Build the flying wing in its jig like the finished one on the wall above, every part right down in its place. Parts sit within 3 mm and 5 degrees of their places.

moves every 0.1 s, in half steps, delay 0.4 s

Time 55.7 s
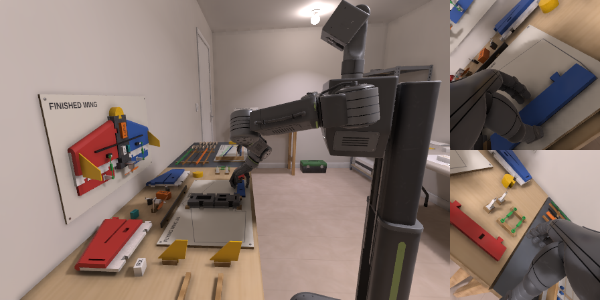C513 R532580580501600500400501501081t513486602i517592602m504593604r490593601l476592583e622506567 L515598493501600501599499490044t512489605i520433605m505432606r492466556l482467550e515520426

L450482430500502500500e477464438
L450486427e477484428
L446486422500502500500
L439488412500504500500
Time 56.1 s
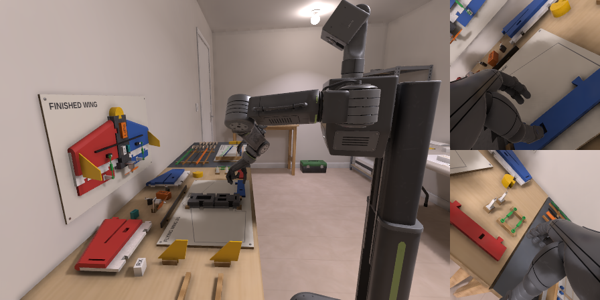C513 R532580580501600500400501501081t513486602i517592602m504593604r490593601l476592583e621505567 L511591488501600501599499489044t512489605i520433605m505432606r492467556l482467550e511508421

L430486403
L425486394499504502500e490474393
L422484391499504502500e497484388
L421484388499506502500e504498378
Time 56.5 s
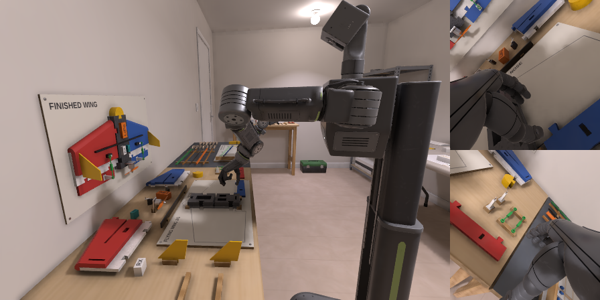C513 R532580580501600500400501501081t513486602i517592602m504593604r490593601l476592583e622506567 L502588475501600501599499488044t512489605i520433605m505432606r492467556l482467550e507503410

L421484388e512510371
L421486388500504500500e520522373
L421486388500504500500e526514385
L420486387499504502500e530508400
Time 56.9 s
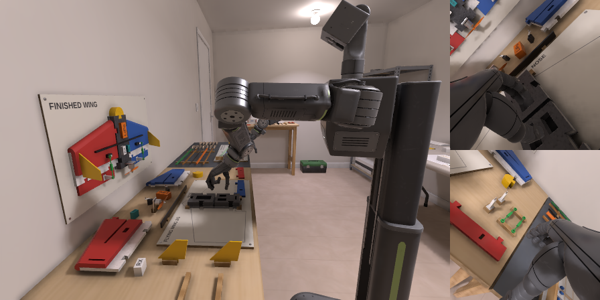C513 R532580580501600500400501501081t513486602i517592602m504593604r490593601l476592583e622506567 L489586459501600501599500485044t512489605i520433605m505432606r492467556l482467550e505500392

L418484389499504502500e535510404
L421484388499504502500
L423486390500504500500
L428486399
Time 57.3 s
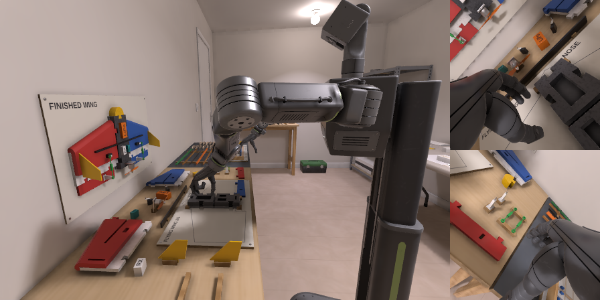C513 R532580579501600500400501501081t513486602i517592602m504593604r490593601l476592583e622505567 L476584441501600501598499482044t512489605i520433605m505432606r492467556l482467550e508502370

L437486410499504502500
L452488431499502502500
L466492449e513506480
L482496471e507512488
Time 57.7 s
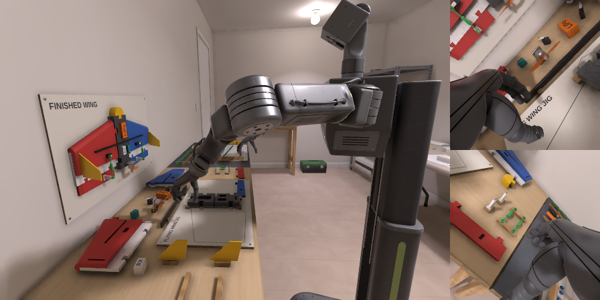C513 R532580580501600500400501501081t513486602i517592602m504593604r490593601l476592583e621505567 L463581423501600500598499480044t512489605i520433605m505432606r492466556l482467550e514503355

L492498487e504510495
hold
hold
hold
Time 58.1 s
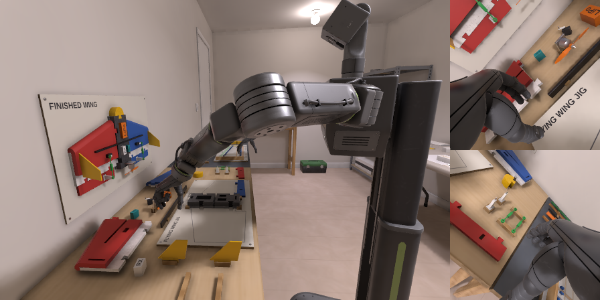C513 R532580579501600500400501501081t513486602i517592602m504593604r490593601l476592583e621505567 L453579410501600500598499478044t512489605i520433605m505432606r492467556l482467550e517503350

hold
hold
hold
L503500500
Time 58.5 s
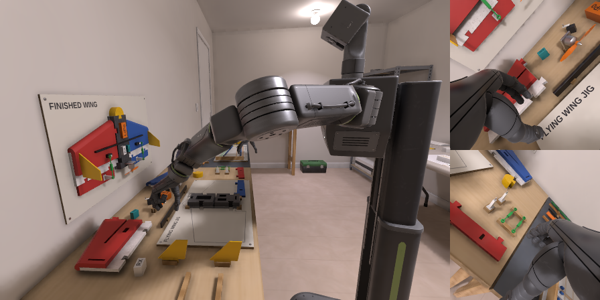C513 R532580579501600500400501501081t513486602i517592602m504593604r490593601l476592583e622506567 L452579408500600500598500479044t512489605i520433605m505432606r492466556l482467550e518504349

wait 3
B501504500
B502516500
B504532500
B506545500
B506550500
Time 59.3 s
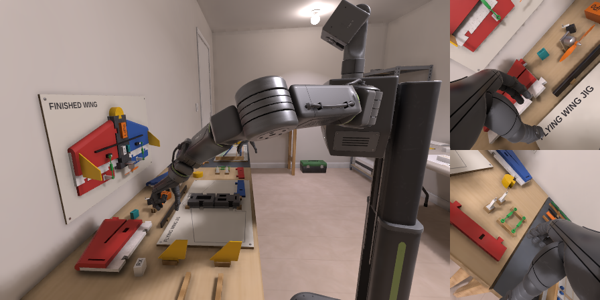C513 R532580579501600500400501501081t513486602i517592602m504593604r490593601l476592583e622506567 L452579409500600500598500479044t512489605i520433605m505432606r492467556l482467550e518504349

B506547500
L505496504 B504535500
B502518500
hold
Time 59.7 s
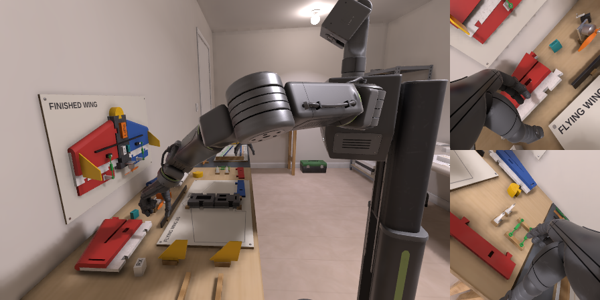C513 R525580567501600500400501501081t513486602i517592602m504593604r490593601l476592583e616505557 L446579396500600500598500479044t512489605i520433605m505432606r492467556l482467550e512504338

hold
hold
hold
hold
